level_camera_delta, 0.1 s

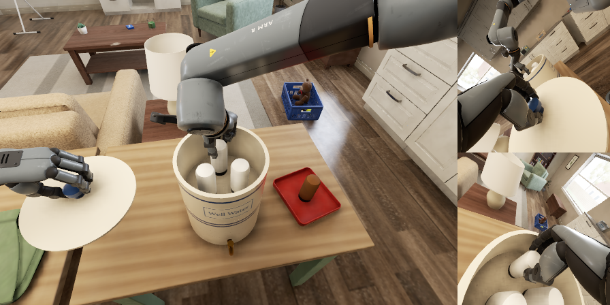R -28 409 380, 0 100 0, 29 0 96, 38, tips 16 18 123, 26 72 125, 6 74 124, -13 40 65. L -314 387 237, 26 95 17, -91 30 -28, 25, tips 17 -26 123, 25 -67 125, 6 -67 124, -14 -62 121. Camera 678, 0 76 66, 100 0 0

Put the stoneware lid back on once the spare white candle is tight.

R501500500500554500484t505534490i499484496m500485495r500500497 L500498499500500500485t503475492i498521492m500512495r500500500
